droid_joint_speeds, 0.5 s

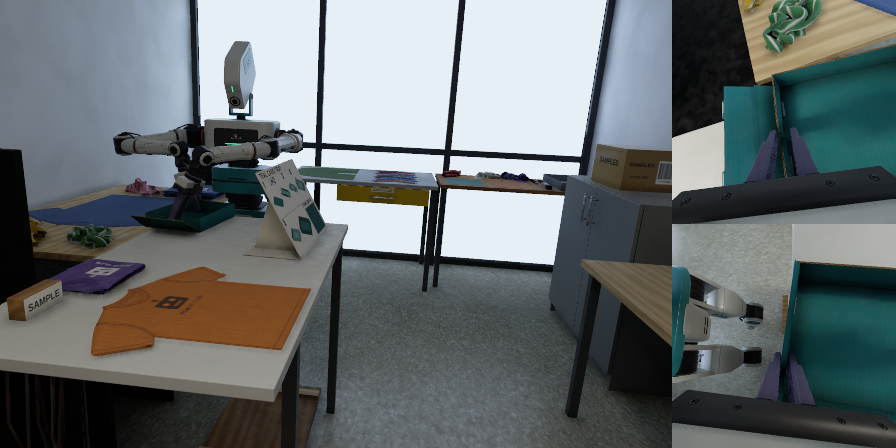R joints 81 48 -86 125 -88 77 -6, 339 -102 25, -8 28 -96, 99 -13 -12, 13. L joints 89 -3 -93 36 -71 68 -64, 621 -80 43, 7 -42 -90, -98 13 -14, 24. Torso joints 336. Base. Camera 2278 708 480, -96 -11 -24, -12 99 4

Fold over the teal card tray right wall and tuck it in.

[0.00, 0.00, 0.00, 0.00, 0.00, 0.00, -0.01, 0.95, 0.15, 0.28, 0.00, 0.54, -0.01, 0.05, 0.30, 0.81, 0.000, 0.000, 0.000, 0.000]
